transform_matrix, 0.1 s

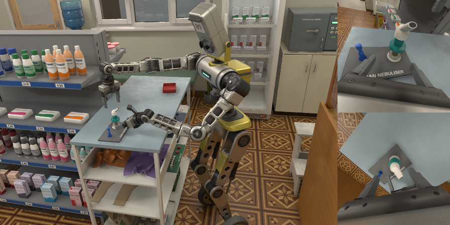R 619 -180 1049, 0 0 -100, -87 -50 0, 83. L 579 -130 930, 56 -69 -45, -78 -63 0, 95. Base. Camera 759 1317 1751, -27 -84 -47, -94 33 -5
right matrix: 0.502 -0.865 0.000 0.619 -0.865 -0.502 0.001 -0.180 -0.001 0.000 -1.000 1.049; gripper: 0.083
left matrix: 0.284 -0.779 0.560 0.579 -0.352 -0.628 -0.694 -0.130 0.892 0.000 -0.453 0.930; gripper: 0.095
base: 0.000 0.000 0.000

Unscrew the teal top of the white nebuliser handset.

right matrix: 0.501 -0.865 -0.001 0.618 -0.865 -0.501 0.001 -0.180 -0.001 0.000 -1.000 1.034; gripper: 0.076
left matrix: 0.262 -0.776 0.574 0.582 -0.322 -0.631 -0.706 -0.136 0.910 0.000 -0.415 0.929; gripper: 0.080
